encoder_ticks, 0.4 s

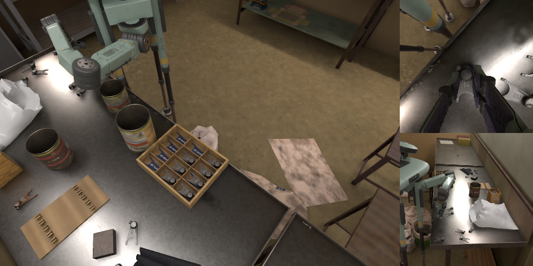R joints 36 101 75 132 65 97 118, 154 -299 33, 5 13 -99, 95 -33 0, 21. Torso joints 609. Base. Camera 1289 -87 840, -53 20 -82, 37 93 -1
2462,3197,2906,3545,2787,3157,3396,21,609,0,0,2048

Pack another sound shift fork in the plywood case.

2462,3212,2875,3532,2756,3173,3398,16,609,0,0,2048
